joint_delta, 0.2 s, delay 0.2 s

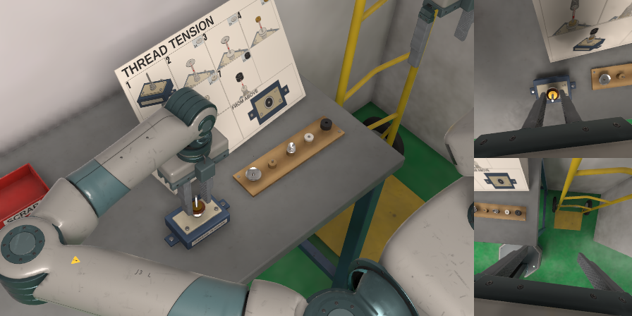R joints 109 70 -81 123 -70 108 -123, 439 -380 240, 0 0 -100, 0 -100 0, 128. L joints 89 43 -87 122 91 -93 83, 503 181 78, 0 1 -100, 6 -100 -1, 34. Torso joints 611. Base. Camera -94 526 1097, 49 -37 -79, -59 -81 1

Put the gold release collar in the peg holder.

L495501498502492504500500 B500500500
